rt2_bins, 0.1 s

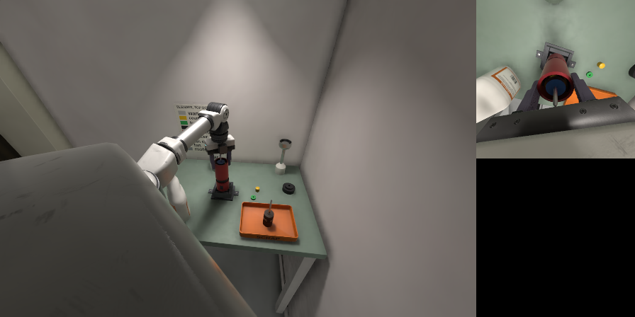R 556 506 1070, -1 0 -100, 94 -34 -1, 59. Base. Head 46 35. Camera 231 63 1480, 57 59 -57, 72 -69 0

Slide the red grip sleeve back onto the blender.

0 128 128 126 128 128 128 132 128 128 128 128 128
